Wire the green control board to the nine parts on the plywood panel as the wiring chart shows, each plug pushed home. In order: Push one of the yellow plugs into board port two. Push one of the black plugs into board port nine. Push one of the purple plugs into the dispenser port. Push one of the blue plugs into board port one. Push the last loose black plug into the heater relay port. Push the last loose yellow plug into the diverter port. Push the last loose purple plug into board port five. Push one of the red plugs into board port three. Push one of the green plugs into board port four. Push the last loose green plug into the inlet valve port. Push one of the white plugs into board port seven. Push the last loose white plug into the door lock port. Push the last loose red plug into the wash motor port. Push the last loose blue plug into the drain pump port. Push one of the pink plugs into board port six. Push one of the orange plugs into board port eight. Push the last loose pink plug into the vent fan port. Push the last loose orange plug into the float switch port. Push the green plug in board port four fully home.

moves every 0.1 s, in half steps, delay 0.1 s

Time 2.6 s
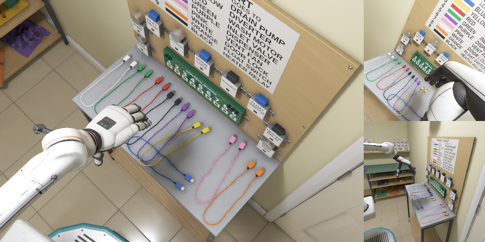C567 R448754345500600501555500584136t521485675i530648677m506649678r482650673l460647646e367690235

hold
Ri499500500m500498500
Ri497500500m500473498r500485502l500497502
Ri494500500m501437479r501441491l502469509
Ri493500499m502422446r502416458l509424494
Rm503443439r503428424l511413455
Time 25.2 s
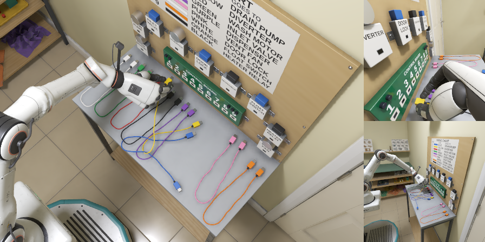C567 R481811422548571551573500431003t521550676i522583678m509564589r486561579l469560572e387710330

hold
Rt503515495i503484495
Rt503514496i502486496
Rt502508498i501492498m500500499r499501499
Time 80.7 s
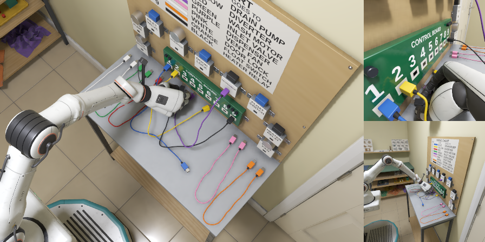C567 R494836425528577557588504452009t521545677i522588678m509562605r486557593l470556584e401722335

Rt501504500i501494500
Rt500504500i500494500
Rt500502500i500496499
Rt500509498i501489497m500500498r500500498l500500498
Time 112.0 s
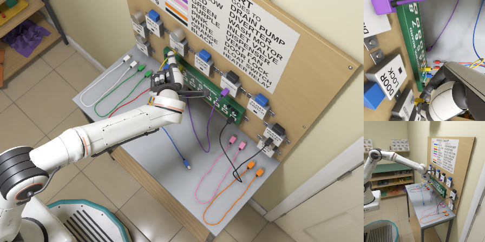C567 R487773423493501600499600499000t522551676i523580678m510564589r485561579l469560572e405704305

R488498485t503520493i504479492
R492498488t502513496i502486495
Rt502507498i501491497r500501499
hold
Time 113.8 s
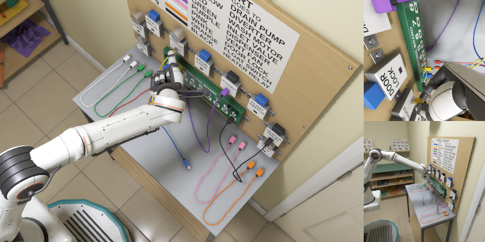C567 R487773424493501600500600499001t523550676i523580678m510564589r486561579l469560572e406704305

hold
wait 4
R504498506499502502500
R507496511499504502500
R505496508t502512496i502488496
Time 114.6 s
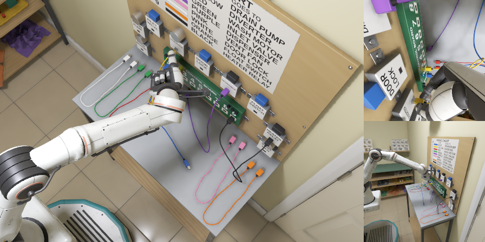C567 R487773424493501600499600499001t522550676i523580678m510564589r486561579l469560572e406705306

R501498503499502502500t500515495i502486495
R500498500t500512496i502488496
R501496503499500502500t501514496i503486495
R502496505498500506500t502516495i503483494
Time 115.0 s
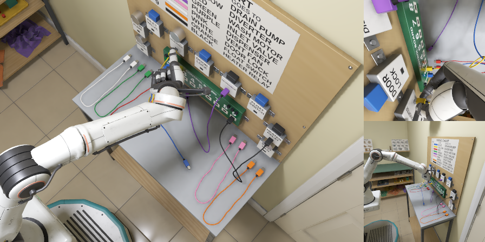C567 R488773425495502600498600498000t521551676i523580678m510564589r486561579l469560572e406705306

R505494508498500512500t502518494i503481493
R505494508498500512500t502521493i503479492
R505494508498500510500t503522493i504478492
R507492511499500508500
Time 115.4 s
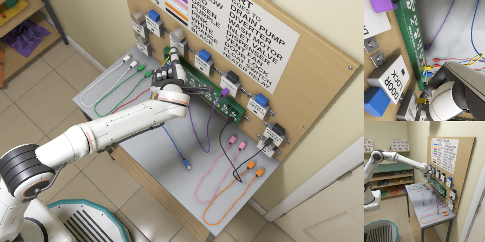C567 R489773426495504600490599496000t520551676i523580678m510564589r486561579l469560572e409707308

R507492511498500506500i504477491
R505494510
hold
hold
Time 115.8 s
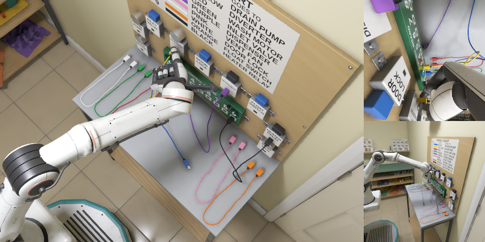C567 R490772427494505600486599494000t518553675i523582678m510564589r486561579l469560572e410708309

R504494512
R503494514499502502500
R503492516
R501494513499500502500
hold
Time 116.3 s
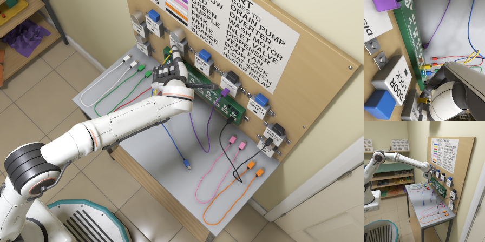C567 R490772428495506600485599493000t518553675i523582678m510564589r486561579l469560572e411709309

hold
hold
hold
hold
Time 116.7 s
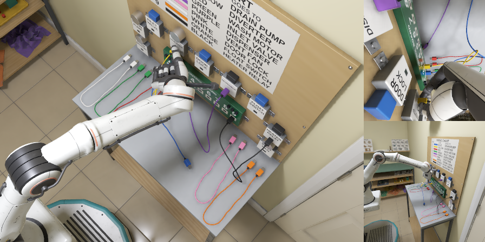C567 R490772428495506600484598493000t518554675i523582678m510564589r486561579l469560572e411709309

hold
hold
hold
hold
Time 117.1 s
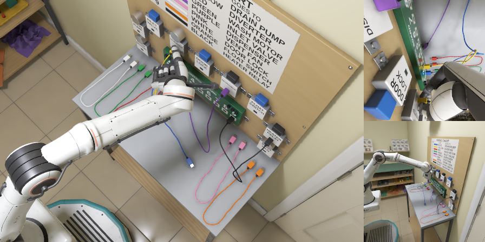C567 R490772428495506600484598493000t518554675i523582678m510564589r486561579l469560572e411709309

hold
hold
hold
R499496502t504514495i503482493
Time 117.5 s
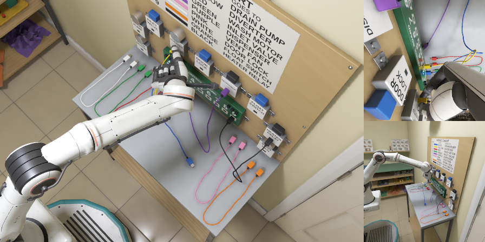C567 R490772428495506600484599493000t518554675i523582678m510564589r486561579l469560572e411709309

R498496495500500500500t502505499i501494498
R498496495t499500500i500501500
R496498492t500499500i500501500
R495498479t500498500i500501500
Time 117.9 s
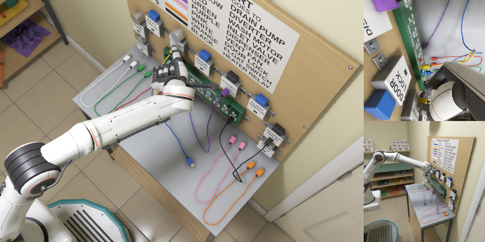C567 R490772427495506600484598493000t518552676i523584679m510564589r486561579l469560572e410709309

R493498461t500498500i500502500
R482496444t501494500i499506500m500499502r500499502l500499502
R467496434t502488500i499511499m500500503
R453498425t503490501m499498510r500497509l501497507
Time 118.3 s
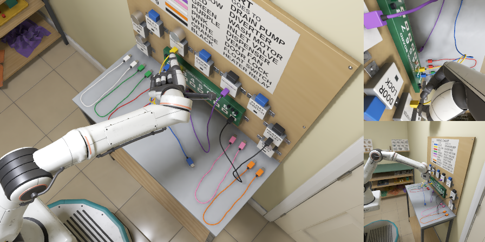C567 R487772418495506600484599493007t518548676i522587678m510563590r486561580l469559573e407705305

R447500418i499505500m499499506r500498505l502496506
R454498429t501498501m499499510r500498509l501498508
R465498446t501499500m500500507r500499507l501499505
R479500471500498494500m500500507l500501504
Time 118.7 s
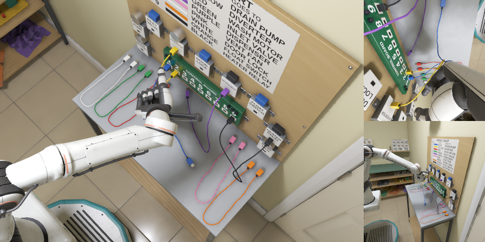C567 R477772401496506600484599494018t521539677i521596678m509561601r486558590l470556582e395696294

R490500488501500485500r500500503l501500503
R491500495503504475500m500501502
R488498491504506467500
R487498489501508464500
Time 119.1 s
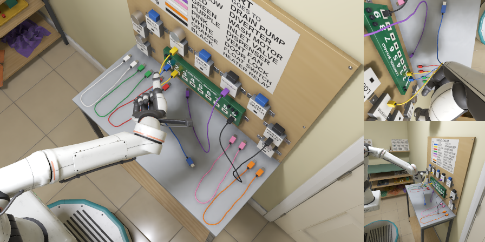C567 R475772399498504600499600496019t521538676i521595678m509562605r486557593l470556585e390694292

R489498489498508465500
R488498491497508467500
R488498491495510466500
R488496491493510467500
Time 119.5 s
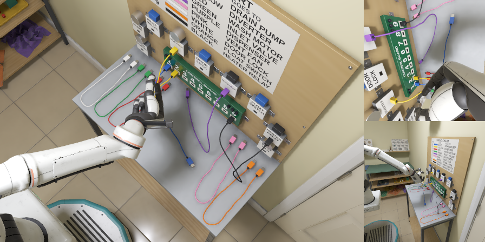C567 R473772397506505600528596494019t521538676i521595678m509562605r486557594l470555585e378690286

R489496489491508467500
R489498489488508468500
R488498491487508467500
R488496491484508468500
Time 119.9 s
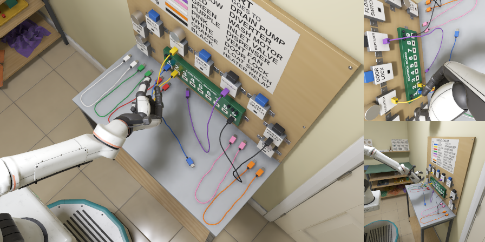C567 R472772396512509599547587486019t521538676i521595678m509562605r486557594l470555585e372689283

R488496491481510470500
R490496492481508471500
R489494494481508471500
R489494494478508473500
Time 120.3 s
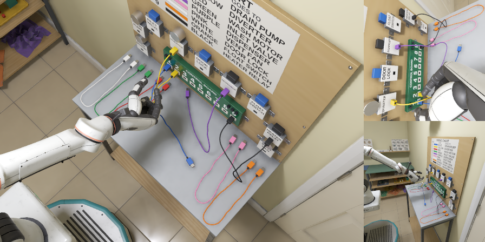C567 R470772394521520596565571471019t521538676i521595678m509562605r486557594l470555585e367688280

R488494493475508476500
R488498493473508479500
R489494496473506479500
R491494497471506481500
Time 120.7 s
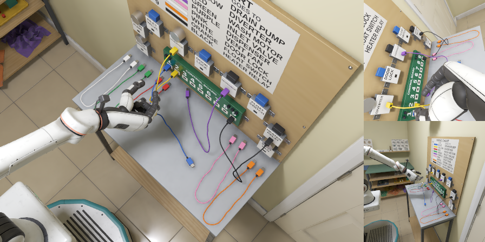C567 R468772392532534588575548454019t521538676i521595678m509562605r486557594l470555585e364688278

R491492497470508483500
R491492497469508486500
R491492497468506488500
R490494498469506491500
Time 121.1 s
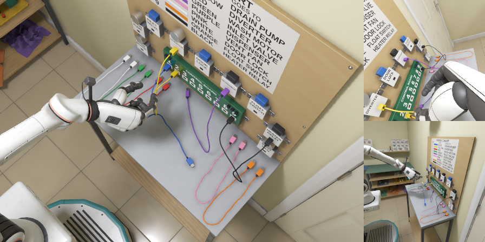C567 R466771390540548578576529442019t521538676i521595678m509562605r486557594l470555585e365688279

R492494499467506492500
R492494499466506494500
R492494499467506496500
R496496500473506498500
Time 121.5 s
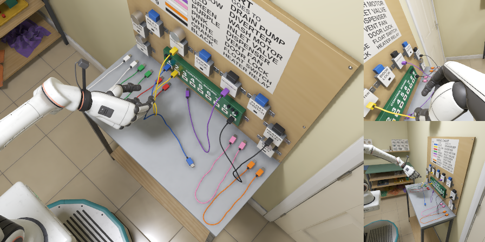C567 R464771388546564561574509434019t521538676i521595678m509562605r486557594l470555585e367689283

R500500500479504499500
R512516492490498498500
R527534480499494502500
R545554470503490503500
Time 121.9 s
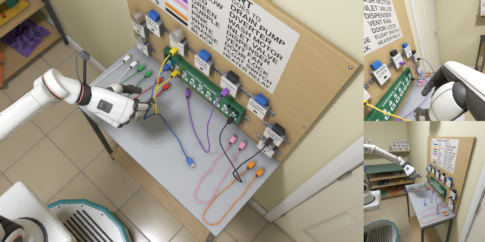C567 R465774387547571552574500433019t521538676i521595678m509562605r486557594l470555585e369689288

R557568468504488501500
R562574472504488501500
R562576483504486501500
R557572496502488501500
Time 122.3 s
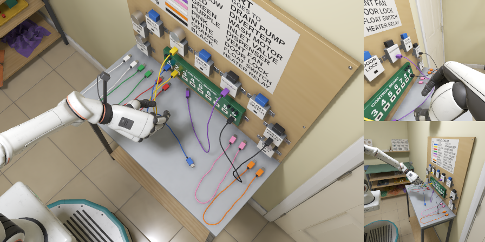C567 R479791382540571558581503441019t521538676i521595678m509562605r486557594l470555585e375690292

R548566509502490501500
R545562523502490501500
R542560531502490501500
R540560536500490500500
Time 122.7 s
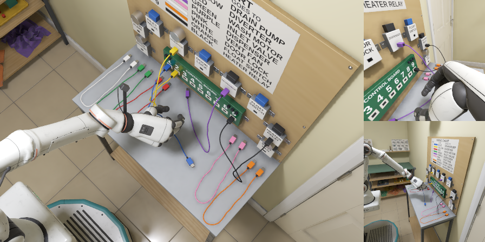C567 R489806387534571562586504448019t521538676i521595678m509562605r486557594l470555585e386695302

R538558540501490498500
R538556542503490499500
R535554545503490499500
R524548551503492499500
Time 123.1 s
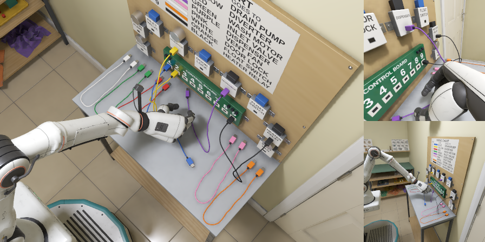C567 R497817395530571564589504455019t521538676i521595678m509562605r486557594l470555585e394701310

R513544556503492499500
R503538561500494500500
R498534563500494500500
R494526555
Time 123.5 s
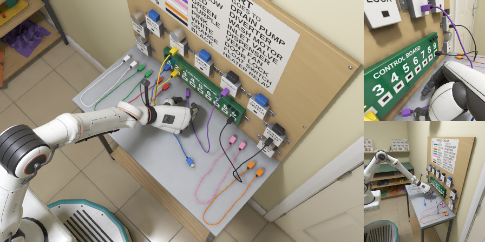C567 R499827408526571565591503460019t521538676i521595678m509562605r486557594l470555585e402710320

R495520543503496499500
R497510526
hold
hold
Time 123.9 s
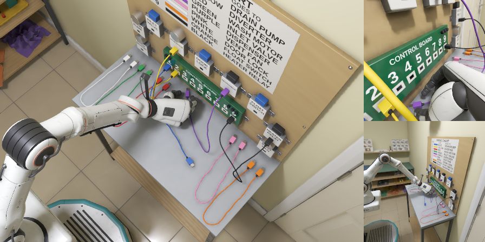C567 R498831416525571566592503462019t521538676i521595678m509562605r486557594l470555585e404715326

hold
R500500513500506500500
R498506527500510500500
R496510528500510500500
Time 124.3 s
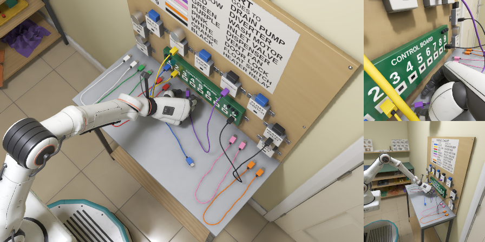C567 R499831419527571565591503459019t521538676i521595678m509562605r486557594l470555585e404717329

R494512517502508501500
R491506507
R489502500501500498500m499500500
R488496498501496498500
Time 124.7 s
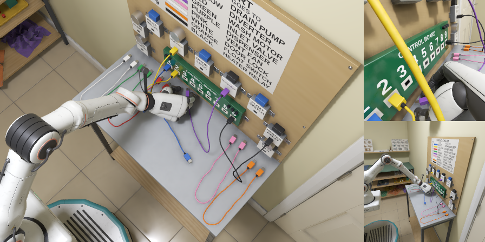C567 R497833422529570565590503456019t521538676i521595678m509562605r486557594l470555585e403719331

R484494496500494500500i501500500
R482494496499494502500
R482496496500494500500
R489496496
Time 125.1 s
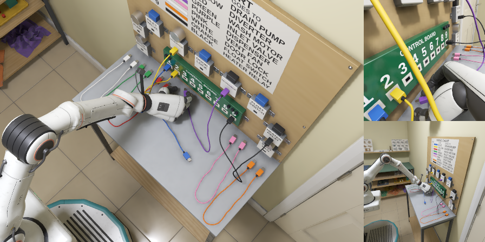C567 R493833421526570566592503460019t521538676i523595678m508562605r486557594l470555585e402717330

hold
hold
hold
hold
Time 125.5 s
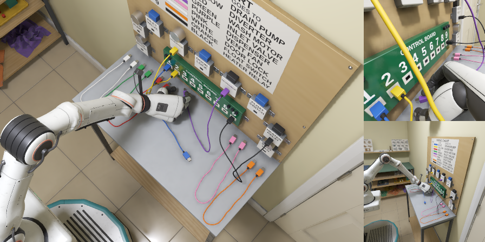C567 R493833421526570566592503460019t521538676i523595678m508562605r486557594l470555585e401717330

hold
R494496498502494505500
R491494497504490508500
R490494492504488508500
R490496492504490508500
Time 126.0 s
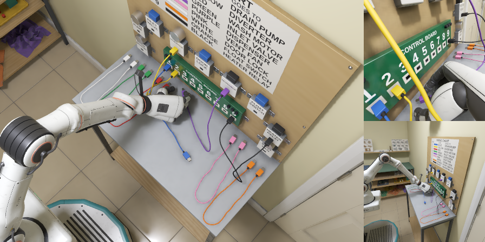C567 R491832421520570568593507465019t521538676i523595678m508562605r486557594l470555585e402715328

R495498496
R499504497499498502500
hold
hold
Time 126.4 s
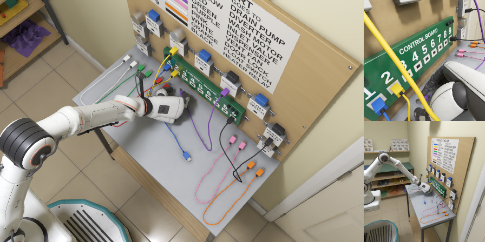C567 R490832421516570570594510468019t521538676i523594678m508562605r486557594l470555585e402714326

Ri499500500
R499500497
hold
R499496497i498501499
R499490497
R499488497i498501500
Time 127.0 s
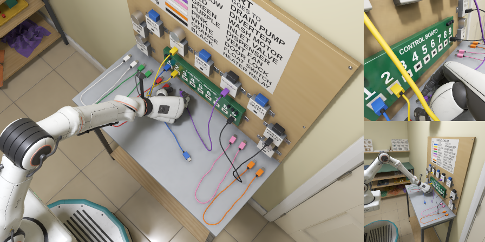C567 R490832421516570569594510468018t521538676i522594678m508562605r486557594l470555585e402714326

R496490499i501501500m499500500
R490496498
R485498499i502500500
R490500498m499500500
